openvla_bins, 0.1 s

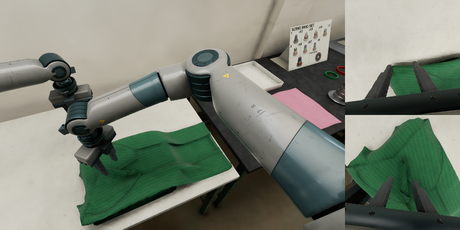R -235 186 631, 0 68 74, 35 -69 64, 50. L -360 24 716, 1 66 75, 95 -24 20, 55. Base. Head 0 48. Camera 737, 0 -67 -75

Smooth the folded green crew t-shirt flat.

125 129 129 128 128 128 99 125 128 127 128 128 128 110 128 128 128 128 128
